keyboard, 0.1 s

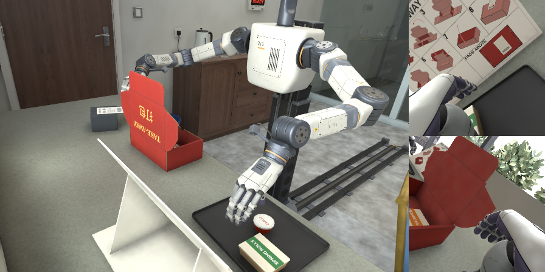R -271 423 1183, -7 87 -49, -14 -50 -86, 65, tips 15 7 124, 21 86 125, 4 86 125, -13 87 122, -27 89 109. L 139 479 580, -1 100 -7, 79 5 61, 96, tips 15 10 124, 21 -105 125, 4 -105 125, -13 -105 122, -28 -104 103. Base. Camera 1366, 3 44 90, 100 -6 0

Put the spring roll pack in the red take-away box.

L> d7 f4 s21 e1
